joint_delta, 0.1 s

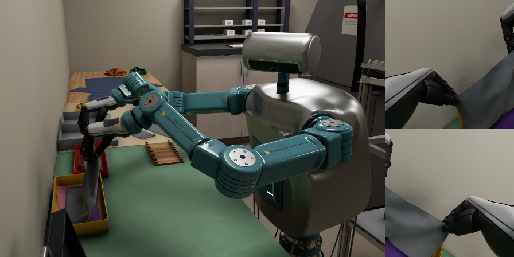R joints 91 35 -56 92 41 -71 51, 702 -163 207, 37 17 -92, 93 -1 37, 0, tips 15 43 125, 25 49 125, 4 48 126. L joints 98 20 -67 87 36 -74 64, 696 43 207, 37 -18 -91, -93 1 -38, 0, tips 12 -42 126, 21 -49 125, 4 -49 126. Torso joints 202. Base. Camera 701 1020 589, -27 -91 -31, -96 28 0

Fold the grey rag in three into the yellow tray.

R498500500501498501501500t502522491i495487494m501492495 L496501499502497502501500t506474491i498514494m501508496 B500500500
